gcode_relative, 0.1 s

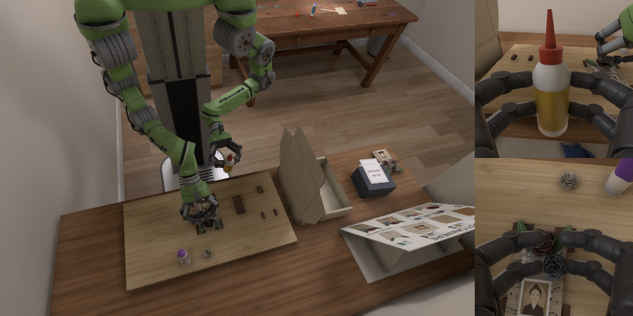R 556 -31 64, 59 8 -80, 13 -99 0, 12, tips 18 -15 128, 18 13 127, -18 20 130, -18 -20 130. L 378 109 95, 98 6 -17, 6 -100 0, 31, tips 19 21 131, 18 -26 130, -18 -25 131, -18 22 131. Base. Camera 879 -49 899, -53 20 -82, 28 96 6

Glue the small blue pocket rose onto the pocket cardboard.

T1 G91 G1 X0.1 Y-0.1 Z-7.0
T2 G91 G1 X0.0 Y0.0 Z0.0 A0.0 B0.0 C0.0 S16.7
